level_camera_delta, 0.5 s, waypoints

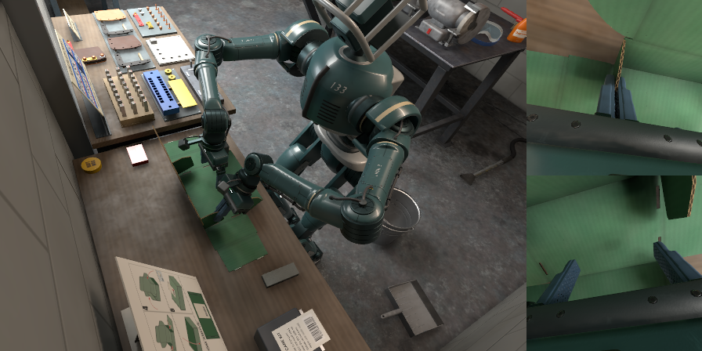R -59 804 665, -3 100 -2, -50 0 87, 102. L -28 817 513, -48 83 -27, -48 0 87, 2. Base. Camera 1647, 10 77 64, 99 -13 0

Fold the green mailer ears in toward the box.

R494458524491500516484 L501511502498501504498 B500500500
